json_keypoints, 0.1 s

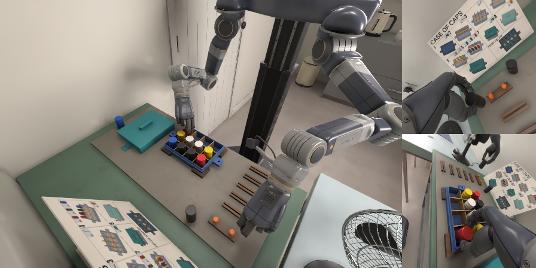R 412 -161 77, 1 0 -100, 61 79 1, 35, tips 15 20 124, 24 70 125, 7 71 125, -10 43 56, -22 42 51. L 644 254 145, 0 1 -100, -100 7 0, 28, tips 15 -24 124, 24 -67 125, 6 -66 125, -10 -43 56, -22 -42 51. Base. Camera 888 269 656, -57 -43 -70, -62 79 2
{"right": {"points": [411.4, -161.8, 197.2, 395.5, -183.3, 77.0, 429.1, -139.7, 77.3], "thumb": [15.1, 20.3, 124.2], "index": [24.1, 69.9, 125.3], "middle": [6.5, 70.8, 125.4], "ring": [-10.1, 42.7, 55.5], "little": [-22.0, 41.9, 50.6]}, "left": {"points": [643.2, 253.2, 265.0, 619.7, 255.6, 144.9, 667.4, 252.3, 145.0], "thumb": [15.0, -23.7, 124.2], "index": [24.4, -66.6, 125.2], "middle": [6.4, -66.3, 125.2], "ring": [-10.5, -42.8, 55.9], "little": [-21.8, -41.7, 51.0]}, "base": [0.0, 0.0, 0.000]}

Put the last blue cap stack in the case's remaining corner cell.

{"right": {"points": [414.4, -165.9, 212.8, 391.8, -194.9, 92.6, 438.8, -136.3, 93.1], "thumb": [15.1, 11.3, 124.2], "index": [24.1, 82.9, 125.3], "middle": [6.5, 82.8, 125.4], "ring": [-10.1, 41.7, 59.5], "little": [-22.0, 40.9, 53.6]}, "left": {"points": [605.9, 200.6, 272.3, 589.4, 204.2, 152.4, 621.1, 197.5, 152.2], "thumb": [16.0, -38.7, 121.2], "index": [23.4, -59.6, 124.2], "middle": [6.4, -60.3, 123.2], "ring": [-10.7, -43.2, 55.7], "little": [-21.4, -41.6, 50.9]}, "base": [0.1, 0.0, 0.000]}
